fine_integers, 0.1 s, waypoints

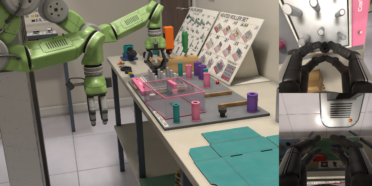R 138 -174 811, 0 1 -100, 0 100 1, 20, tips 18 -18 146, 18 18 146, -18 18 146, -18 -18 147. L 452 277 843, 0 -1 -100, -97 24 0, 12, tips 20 12 146, 18 -17 145, -18 -5 142, -18 5 142. Base. Camera 52 -1343 1245, 18 94 -29, 98 -21 -6
13786,-17429,81068,40,-31401,-91,1967,1807,-1779,14647,1842,1788,14642,-1842,1804,14629,-1842,-1810,14654,45150,27727,84298,19369,-24652,75,1249,1996,1160,14550,1842,-1689,14476,-1842,-512,14241,-1842,477,14235,0,0,0

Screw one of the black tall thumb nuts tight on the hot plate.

13816,-17305,81092,14,-31422,11,1937,1807,-1656,14621,1842,1798,14638,-1842,1697,14612,-1842,-1783,14673,45367,28253,84416,19340,-24769,42,0,1807,-857,13546,2142,689,13382,-1842,1388,13145,-1842,-1512,13149,10,13,3
